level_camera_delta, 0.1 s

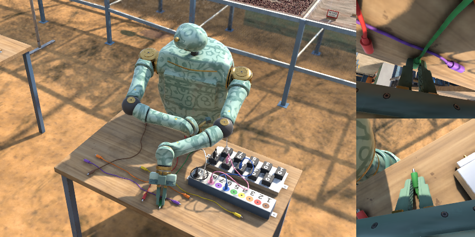R 192 1325 1565, 48 76 43, 67 0 -75, 11. L -23 1325 1155, -7 76 -64, 99 -1 -12, 12. Base. Camera 1341, 2 61 80, 100 -4 0

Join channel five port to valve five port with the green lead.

R500499500500500500489 L501500500500500500488 B500500500
